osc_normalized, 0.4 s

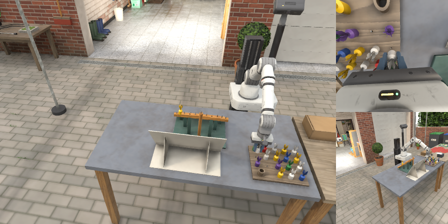R 702 -49 80, 0 0 -100, -4 -100 0, 25. Base. Camera 1703 -466 1126, -78 -10 -62, -11 99 -1

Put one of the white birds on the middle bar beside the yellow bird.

[-0.147, -0.260, 0.462, 0.000, 0.000, 0.000, 0.68, 0.000, 0.000, -0.001]
